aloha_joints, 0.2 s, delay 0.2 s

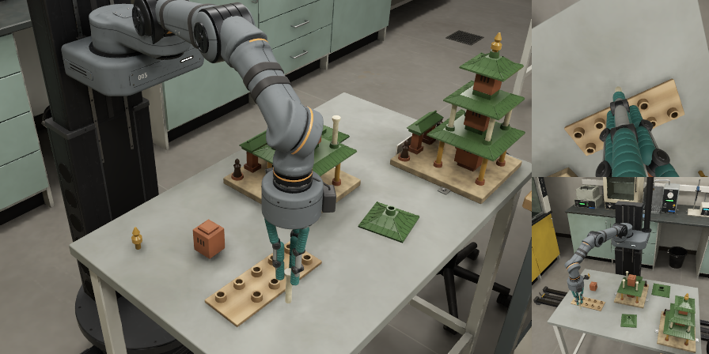R joints -1 18 71 47 -20 73 -53, 703 -139 91, 0 0 -100, 28 -96 0, 17. Torso joints 828. Camera 1225 -765 856, -56 60 -57, 73 68 0
[-0.025, 0.310, 1.240, 0.820, -0.353, 1.269, -0.923, 0.14, 0.828]

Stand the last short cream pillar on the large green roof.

[-0.264, 0.533, 0.912, 1.202, -0.337, 1.206, -0.907, 0.11, 0.827]
